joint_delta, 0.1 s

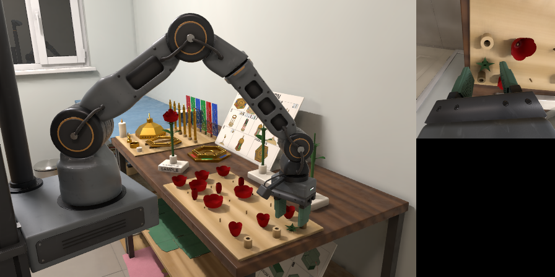R joints 36 46 96 0 38 -45, 454 -285 50, 0 0 -100, -16 99 0, 53. Torso joints 586. Base. Camera -167 -760 476, 58 76 -28, 79 -61 -2

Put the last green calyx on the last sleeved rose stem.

R500509497500494500500 B500500500
